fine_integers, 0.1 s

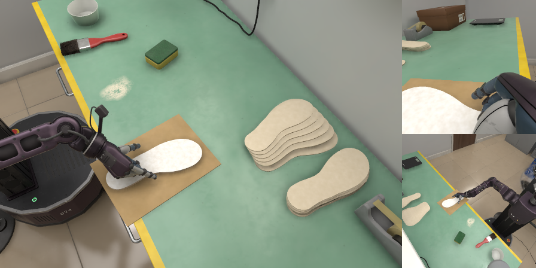R 339 -535 27, 71 -1 -71, -2 -100 0, 61, tips 12 -11 103, 13 89 104, 5 36 62, -8 33 55, -18 33 50. Camera 269 -912 729, 28 46 -84, 86 -50 2
33902,-53456,2682,28988,-237,12015,6118,1242,-1118,10299,1264,8875,10388,510,3644,6197,-796,3339,5498,-1825,3254,4973

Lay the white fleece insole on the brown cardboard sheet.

33934,-53429,3586,28979,-198,12031,6121,1247,-1119,10287,1248,8948,10348,512,3646,6127,-798,3338,5485,-1798,3265,4961
